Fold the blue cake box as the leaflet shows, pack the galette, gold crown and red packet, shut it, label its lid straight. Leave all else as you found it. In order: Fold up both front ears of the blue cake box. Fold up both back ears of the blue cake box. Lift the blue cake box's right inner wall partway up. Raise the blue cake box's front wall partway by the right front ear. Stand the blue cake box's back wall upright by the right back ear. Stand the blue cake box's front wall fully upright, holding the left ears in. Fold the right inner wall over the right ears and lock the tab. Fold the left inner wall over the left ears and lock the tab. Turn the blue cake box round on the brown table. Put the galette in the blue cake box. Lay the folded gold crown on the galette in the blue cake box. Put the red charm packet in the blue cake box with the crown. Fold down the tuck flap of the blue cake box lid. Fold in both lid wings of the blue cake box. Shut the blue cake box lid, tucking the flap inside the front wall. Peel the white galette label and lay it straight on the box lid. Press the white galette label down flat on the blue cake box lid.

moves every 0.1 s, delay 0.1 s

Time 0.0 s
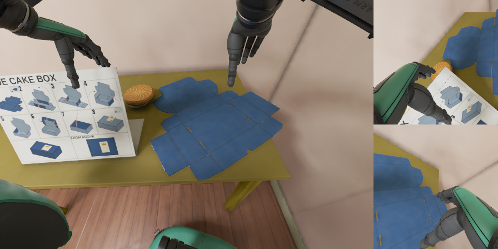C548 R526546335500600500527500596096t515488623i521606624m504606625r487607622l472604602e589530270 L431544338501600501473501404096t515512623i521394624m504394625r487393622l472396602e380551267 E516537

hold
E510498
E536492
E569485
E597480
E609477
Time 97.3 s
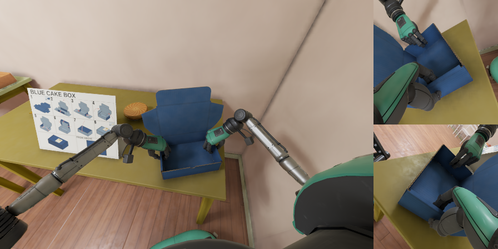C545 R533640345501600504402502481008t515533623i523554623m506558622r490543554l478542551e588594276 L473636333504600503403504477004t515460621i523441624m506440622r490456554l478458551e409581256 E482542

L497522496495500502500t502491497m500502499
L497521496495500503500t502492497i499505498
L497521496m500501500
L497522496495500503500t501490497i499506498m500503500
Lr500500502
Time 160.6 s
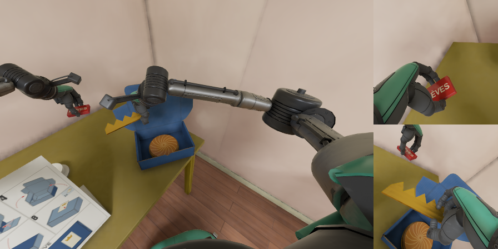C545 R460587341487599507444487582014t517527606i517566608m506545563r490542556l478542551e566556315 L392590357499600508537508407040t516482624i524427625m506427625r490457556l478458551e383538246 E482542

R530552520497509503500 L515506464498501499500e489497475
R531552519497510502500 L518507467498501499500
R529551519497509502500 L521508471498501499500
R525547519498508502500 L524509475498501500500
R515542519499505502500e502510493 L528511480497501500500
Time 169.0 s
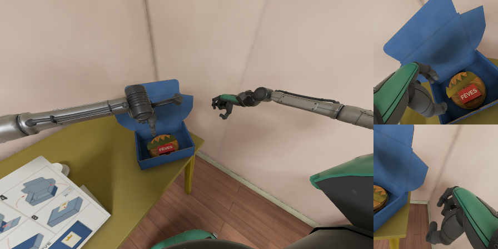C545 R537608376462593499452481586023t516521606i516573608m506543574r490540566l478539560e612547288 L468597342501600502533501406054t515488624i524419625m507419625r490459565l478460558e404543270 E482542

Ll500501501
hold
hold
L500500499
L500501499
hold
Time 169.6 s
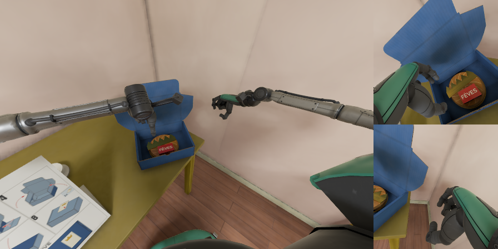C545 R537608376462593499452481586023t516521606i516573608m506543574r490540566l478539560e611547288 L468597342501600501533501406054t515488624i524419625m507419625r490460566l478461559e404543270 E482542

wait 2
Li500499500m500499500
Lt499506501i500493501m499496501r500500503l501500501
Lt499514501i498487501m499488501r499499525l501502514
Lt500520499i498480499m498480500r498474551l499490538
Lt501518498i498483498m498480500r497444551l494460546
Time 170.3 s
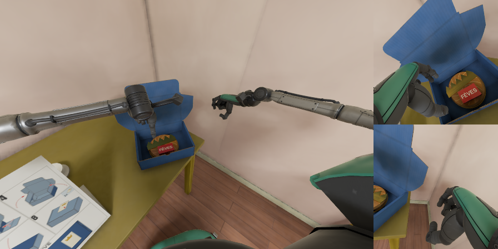C545 R537608376462593499452481586023t516521606i516573608m506543574r490540566l478539560e611547288 L468598342501600501533501406073t514498625i523409627m506411626r489462582l479464568e404543270 E482542

Li499489498m499487499r499441529l490438528
Lt500505499r499458505l492449506
Lr500481498l499475496
Lr500492498l502491496
Rt500499502i500501502m500500501 Ll502496498
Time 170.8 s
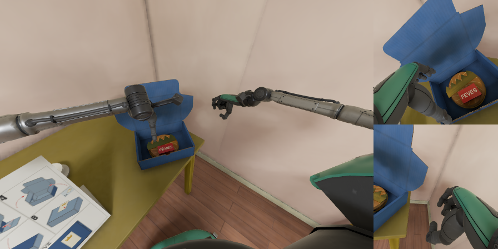C545 R537608376462593499452481586023t516521606i516573608m506543574r490540566l478539560e611547288 L468598342501600501533501406096t515512623i521395625m504394625r487395622l471400605e404543270 E482542

Rt501495509i500508510m499501512r500500503l501500501 Ll500496498
Rt502485516i501520516m498512532r500501525l502497513
Rt500474515i502524513m498540546r498526551l499509538
Rt499475508i504519506m499559537r496558550l494540546
Ri504509501m500543518r497559529l491566527
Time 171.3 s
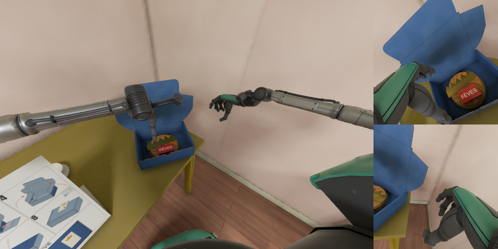C545 R537608376462593499452481586067t517500624i517597625m504567617r488551607l479540588e611547288 L468598342501600501533501406096t515512623i521395625m504394625r487393621l472396602e404543270 E482542

Rt498494500i503504500m500523502r500541505l492553506
Rt499496499i501504499m500510499r501517498l499524495
Rr501508499l501509496
R499499501t500505501i500495501m500497500r500499499l502498501 L499497500t500493502i500502501m500502500r500503500l501501501
R493491506501504503500t500511501i500488501m500489500r500491500l500495502 L497478501505500501500t500488502i500508501m500508500r500508500l501505503
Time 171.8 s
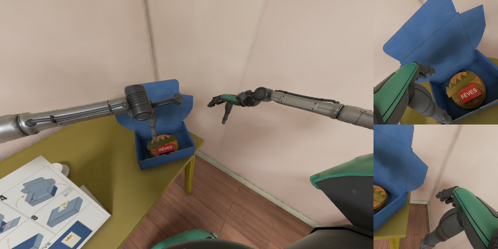C545 R537608376462593499452481586096t515488623i521605624m504605625r487606622l472600605e611547288 L468598342501600501533501406096t515512623i521395625m504394625r487394621l471396602e404543270 E482542

R485481511503508507500t500516501i500485501m500488500r500489500l500490504 L494456502510499502500t500484501i500512501m500512500r500512500l501509505
R480475513504510510500t500513500i500488500m500488500r500488500l500491503 L492444503512499503500i500512500m500512500r500512500l500510505e491476494
R479474514504511510500t499512500i500489500m500488500r500488500l500491502 L492442503513500503500t500491499i500510499m500512500r500512500l500509504e491475493
R480475515503511510500t499513500i500489500m500488500r500488500l500489501 L492442504513500502500t500490500i500510500m500512500r500512500l500510503e493476493
R480476515503510510500t500513500i500489500m500488500r500488500l500487500 L492444505512499502500t500486500i500512500m500512500r500512500l500512501
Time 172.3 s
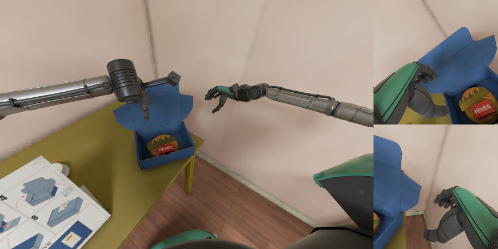C545 R528597383450586510469472591062t515508624i521585626m504586625r487588622l472586609e610547290 L465574344497598520533520408067t515494624i521412625m504411625r488411621l472409608e400534267 E482542

R480476515504510510500t500511500i500488500m500488500r500488500l500489500 L490451510513499503500t500487500i500512500m500512500r500512500l500512500
R479476515504511510500t500509500i500488500m500488500r500488500l500491500 L488462517513499503500t500490500i500512500m500512500r500512500l500510499
R480476515503511510500t500507500i500494500m500495500r500493500 L484478529513499502500t500491500m499512500r500511500l500510500
R481477514503511509500t500503500i500496500m500496500r500495500 L480492540513499502500t500494499i500504499m500502499r500506500l500506500e501502501
R487485510503507506500t501500500m500499500r500496500 L478503547513500503500t500501500i500502500m500501500r500501500l500502500e501506502
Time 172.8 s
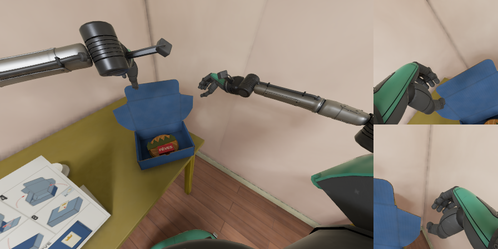C545 R517584391439575525492463593031t515524625i521569626m504570625r487572622l472571609e606550294 L458553354493590542534542416032t515476625i521429626m504430625r488430621l472427609e398528265 E482542

R495494504t501504499i500496499m500497499r500497500 L479506548513500503500t500499500i500503500m500502500r500501500l500502500e504511505
R500500501500501501500t500501500i500499500m500499500 L486506532509500502500t501489497i500506499m500505499e504511505
Rt500504500i500498500m500499500 L495502513t500499500i500501500m500501500e502504502
Rt499500500i500501500 Lt500495500i500503500m500501500
Ri500501500 Lt501489497i500507498m500503499
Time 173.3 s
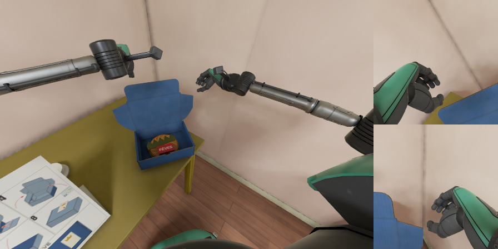C545 R514582393437572529498461592026t515527624i521566625m504568625r487568622l472571609e604553295 L451554370490583555532555423024t515471623i521433625m504432625r488431621l472430609e400531266 E482542

L500501499t500503500i500499500m500501500
R500500500 L501501500t499506501e500516501
Le502534502
L501501500t500504501e505543502
Le509543502
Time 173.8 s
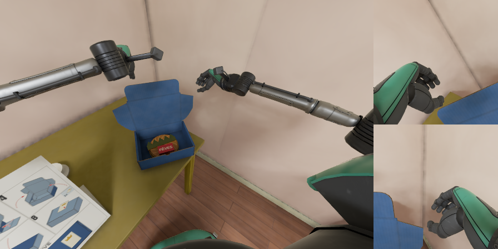C545 R514582393437572529498461592027t515526624i521567625m504568625r487568622l472571609e604553295 L451555370490583555532555423026t515473624i521432625m504433625r488431621l472430609e400538267 E482542

Le512544501
L501500500e516543500
Le521542500
L501500500e525541499
L501501500e529540499
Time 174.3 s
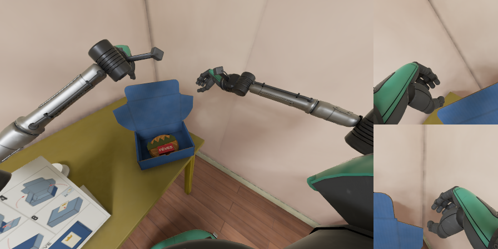C545 R514582393437572529498461592027t515526624i521567625m504568625r487568622l472571609e604553295 L451555370490583555533555423027t515474624i521432625m504433625r488431621l472430609e407560268 E482542

L502500500e533537498
Le537534497
Le541530496
L501499499e544527496
Le547523495
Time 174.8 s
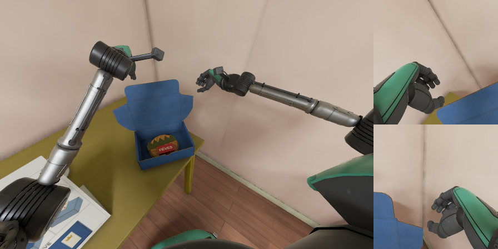C545 R514582393437572529498461592027t515526624i521567625m504568625r487568622l472571609e604553295 L451555371490583555533555423027t515474624i521432625m504433625r488431621l472430609e425579267 E482542

L501499500e544517495
Le527508497
hold
hold
L500500500500501500500
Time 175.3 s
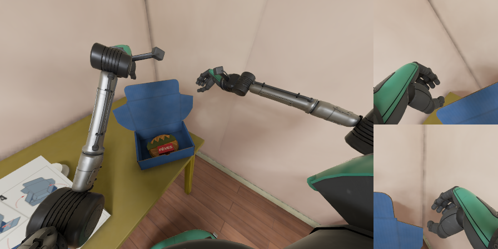C545 R514582393437572529498461592027t515526624i521567625m504568625r487568622l472571609e604553295 L451555370490583555533555423027t515474624i521432625m504433625r488431621l472430609e442586265 E482542

Re499505499
Re498513497
R499500499e496520496
Re495522496
Re493524495
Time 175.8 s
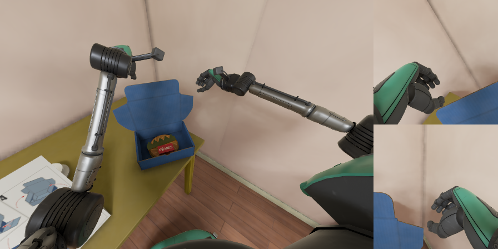C545 R514582393437572529498462592027t515526624i521567625m504568625r487568622l472571609e603558294 L451555371490583555532555423027t515474624i521432625m504433625r488431621l472430609e442586265 E482542

Re491525495
Re488527494
R499500500e486529494
R499499500e483530494
Re479531494
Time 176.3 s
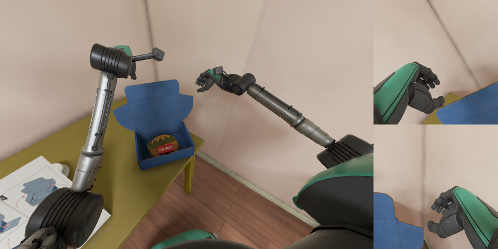C545 R514582393437572529498461592027t515526624i521567625m504568625r487568622l472571609e598571291 L451555371490583555532555423027t515474624i521432625m504433625r488431621l472430609e442586265 E482542

Re475531493
R500500500500499499500e471531493
Re477522495
R499500500500500500500
hold
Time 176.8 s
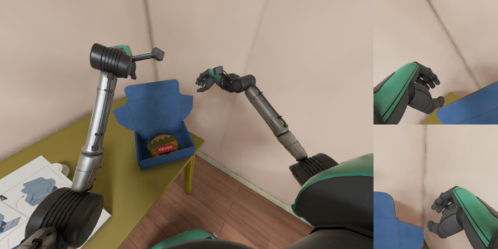C545 R514582393437573528497462592027t515526624i521567625m504568625r487568622l472571609e586586288 L451555371490583555533555423027t515474624i521432625m504433625r488431621l472430609e442586265 E482542

hold
R500499499 L500511500494500498500e495498502
L499522501488500496500e490494504
L497528502486500495500e487492505
L497525502487501495500e487491505
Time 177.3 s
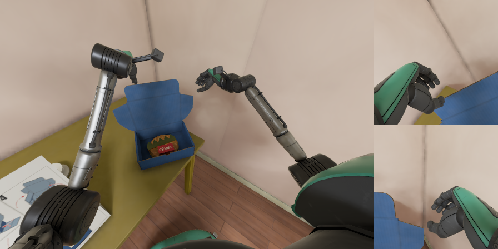C545 R514581393437572528498462592027t515526624i521567625m504568625r487568622l472571609e585587288 L451561371493589545534545417027t515474624i521432625m504433625r488431621l472430609e440584266 E482542

L498517500491501496500e491494503
hold
hold
hold
R500500500
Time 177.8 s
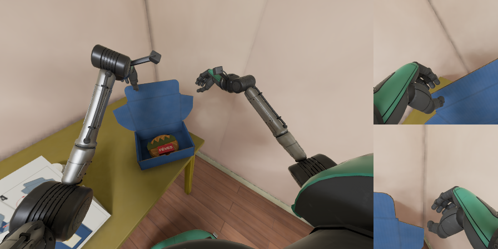C545 R514582393437572528498462592027t515526624i521567625m504568625r487568622l472571609e585587288 L450567371498593536535535413027t515474624i521432625m504433625r488431621l472430609e436582267 E482542

hold
L500499501
L499499501
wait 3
L500502500t500495500i500504500m500504500r500505500l500505500
L501505500499500500500e494499500
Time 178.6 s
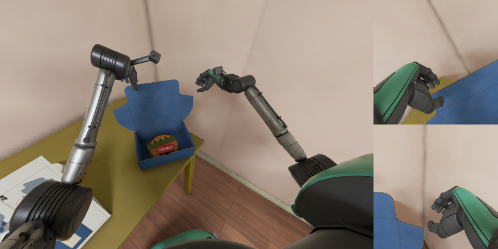C545 R514582393437572528498462592027t515526624i521567625m504568625r487568622l472571609e585587288 L450567371498593536535535413027t515474624i521432625m504433625r488431621l472430609e436582267 E482542

L501506500i500504500m500504500r500505500l500505500e491498501
L500506500498500500500t500496500i500504500m500504500r500505500l500505500e491497501
L500505500i500504500m500504500r500505500l500505500e493497500
L500505500499500499500t500496500i500504500m500504500r500505500l500505500e493497500
L501504500t500496500i500504500m500504500r500505500l501506500e493498500
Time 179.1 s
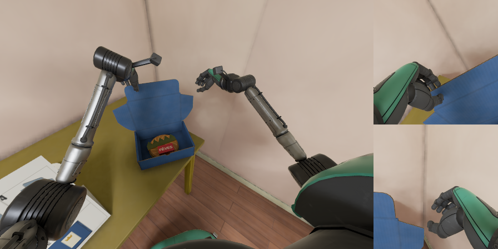C545 R514582393437572528498462592027t515526624i521567625m504568625r487568622l472571609e585587288 L450570371498594534535533412014t515468624i521438625m504439625r488439622l472438609e433581267 E482542

L500504500499500499500t500496500i500504500m500504500r500505500l501506500e493498500
L500503500t500496500i500505500m500504500r500505500l500506500e493497501
L500503499501500501500t499496500i500505500m500504500r500505500l500501500e490498498
L501505494512500505500t499501500i500505500m500505500e476507485
L502507488524500508500i500505500m500505500r500501500e468517471
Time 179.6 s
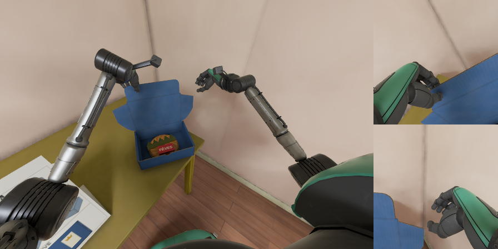C545 R514582393437572528498462592027t515526624i521567625m504568625r487568622l472571609e585587288 L451572371498594534535532412004t515464625i521445625m504445625r487446622l472444610e428580267 E482542

L503513485529501510500t501489496i499504498m500501499r500503499l501502499e473526461
L504519486530502511500t502476491i499508495m500502497r500504498e483529459
L504526489529502512500t503469487i499514493m500504497r501505498e492527460
L502533494528502512500t502474489m500506497r501506497l502504499e499524465
L500537500527501512500t502476489i499514494m501506497r501506498l501504499e501517475
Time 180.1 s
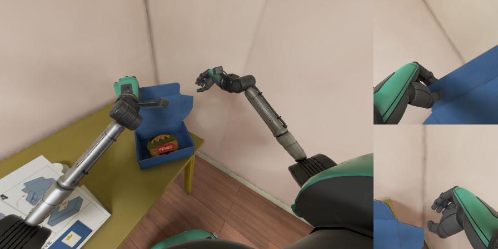C545 R514581393437572529497461592027t515526624i521567625m504568625r487568622l472571609e585587288 L451575367484565574524575439000t516459623i521446625m504446625r487446623l471441610e417591251 E482542

R499502502500500500500 L499539504527500512500e504510488
L499537507528500511500e508503503
L500533508528501511500
R500500501 L501522505519502508500
hold
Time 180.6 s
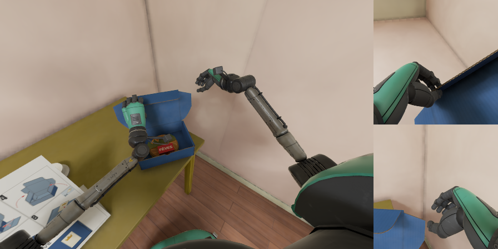C545 R514581393437572529498461592027t515526624i521567625m504568625r487568622l472571609e585587288 L451588368474516595504599484000t516459623i523445625m505445625r487446623l472445609e419594247 E482542

L503507501t502476488i497514494l500501500
hold
R500501501 L502505501498500499500t502480491i498511496m500506498r501505498
R496508500498499499500 L503501498492500497500t501492497i499504498m500502499r500502499
R491515499496497499500 L504496495486500494500t500501500i501500500m500499500r500499500l500499500
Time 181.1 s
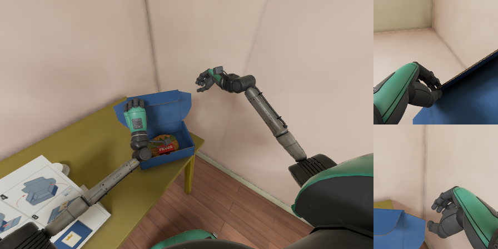C545 R514581393437572529498461592027t515526624i521567625m504568625r487568622l472571609e585587288 L451589369474508596501600492000t516459623i522445625m504445625r487446623l472446609e421594249 E482542

R488519498495496499500 L505491493482500493500t500501500i501499500r500499500l500498500
R488519498495496498500 L505489493482500494500t500502500i501499500m500499500r500499500l500497500
R488519498495496498500 L505487494482500494500t500502500i500498500m500498500r500498499l500496500
R489517498496497499500 L504486494482500493500t500505500i500495500m500495500r500495500l500493500
R493512498497498499500 L503484494482500492500t500511500i499489499m500490499r500484500l498488500
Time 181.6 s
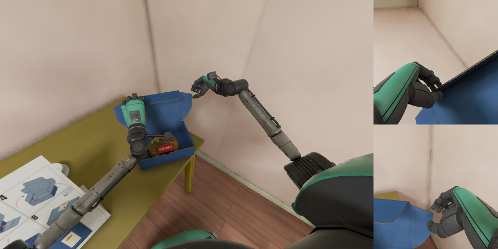C545 R509590391438576519490469595027t515526624i521567625m504568625r487568622l472571609e583587289 L452585365476537590511593464004t516461623i524442626m504442626r486443623l473443609e420597242 E482542

R497505499 L502484494481500492500t500511501i499489499m500489499r500485499l499489500e497494508
L497484492484500494500t499508501i498494500m500494500r501493498l500493500
L489486488488500495500m500499501r501501499
L477490482495500497500i499501500r501503500
L467493477502500500500t500501500
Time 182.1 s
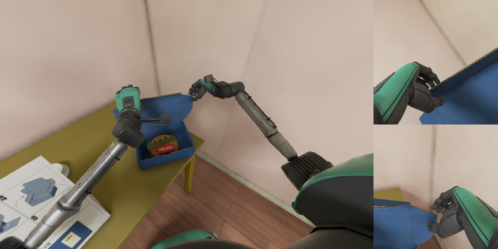C545 R507594390438577516489472595027t515526624i521567625m504568625r487568622l472571609e582587289 L451579360483564575522576439027t515473624i522431625m504431625r487430621l472430609e417595243 E482542

L462496475505500500500
L461497478504500497500e471493467
L461506495498501484500e476490480
L461516513490502469500e482488496
L462522523486503461500e485486506
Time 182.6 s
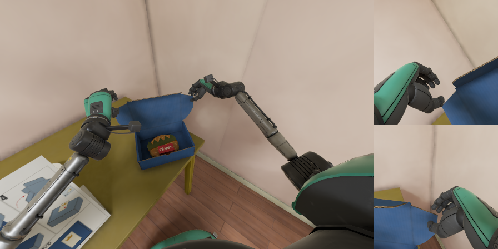C545 R507594391438577516489471595027t515526624i521567625m504568625r487568622l472571609e582587290 L433578351489564576528576441027t515474624i521432625m504432626r487431622l472430609e404593229 E482542

L466523524484503461500
L482524520484505470500
L499524514485508482500
L506517507490506492500
L504507502
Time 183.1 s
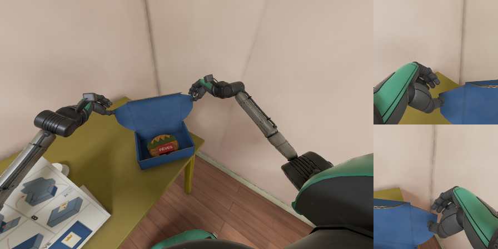C545 R507594390438577516489471595027t515526624i521567625m504568625r487568622l472571609e582587289 L423590361536575555554532422027t515474624i521432625m504432626r487431622l472430609e398585234 E482542

hold
hold
hold
hold
hold
L501500499
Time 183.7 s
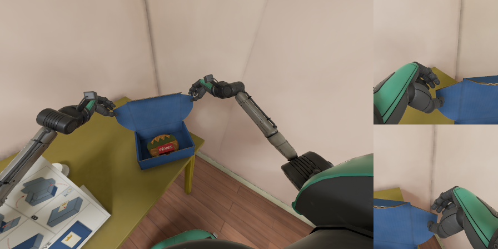C545 R507594390438577516489472595027t515526624i521567625m504568625r487568622l472571609e582587290 L424592361539576552553528420027t515474624i521432625m504432626r487431622l472430609e398584236 E482542

hold
hold
hold
Le503502500
L501499501500501500500e513512501
Le523520502
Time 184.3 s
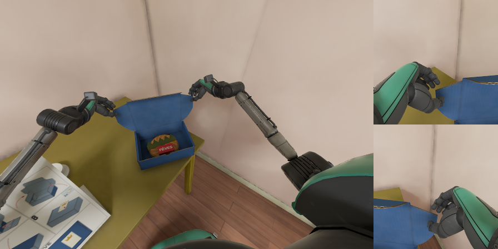C545 R507594391438577516489471595027t515526624i521567625m504568625r487568622l472571609e582587290 L424592361539576552553528420027t515474624i521432625m504432626r487431622l472430609e398585235 E482542

L501500500e528523502
Le530521503
L501500500e533519504
Le529515504
hold
